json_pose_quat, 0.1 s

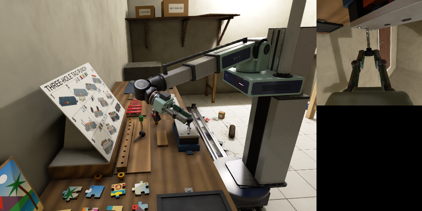R 523 455 137, -73 59 -33, -64 -77 4, 25. Base. Camera 648 1079 443, -3 -93 -37, -100 5 -3
{"arm": {"position": [0.523, 0.455, 0.137], "rotation": [0.182, -0.764, 0.287, 0.548], "gripper": 0.025}, "base": [0.000, 0.000, 0.000]}

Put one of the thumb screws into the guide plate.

{"arm": {"position": [0.523, 0.455, 0.136], "rotation": [0.182, -0.774, 0.287, 0.534], "gripper": 0.016}}
